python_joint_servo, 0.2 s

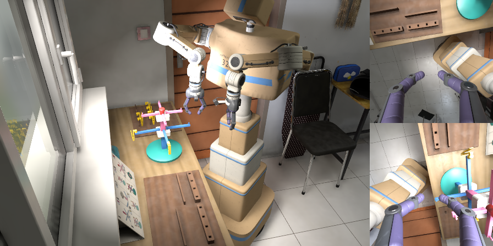R joints 108 10 -111 117 -67 8 -113, 300 -115 302, 1 -1 -100, 61 -79 1, 30, tips 0 -23 146, 0 23 146. L joints 114 12 -108 106 -71 18 -132, 350 125 351, 1 -1 -100, -72 -69 0, 27, tips 0 22 146, 0 -22 147. Torso joints 606. Base. Camera 1417 689 1177, -65 -51 -57, -61 79 -1
right.servo_j([1.891, 0.179, -1.929, 2.043, -1.173, 0.142, -1.965])
right.gripper.move(0.030)
right.move_thumb(0.000, -0.023, 0.146)
right.move_index(0.000, 0.023, 0.146)
left.servo_j([1.984, 0.204, -1.892, 1.845, -1.231, 0.313, -2.313])
left.gripper.move(0.027)
left.move_thumb(0.000, 0.022, 0.146)
left.move_index(0.000, -0.022, 0.147)
torso.move(0.606)
base.move(0.000, 0.000, 0.000)

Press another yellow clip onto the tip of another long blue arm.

right.servo_j([1.888, 0.185, -1.935, 2.032, -1.171, 0.145, -1.982])
right.move_thumb(0.000, -0.024, 0.146)
left.servo_j([1.980, 0.194, -1.897, 1.822, -1.231, 0.319, -2.325])
left.gripper.move(0.028)
base.move(-0.002, 0.001, 0.000)
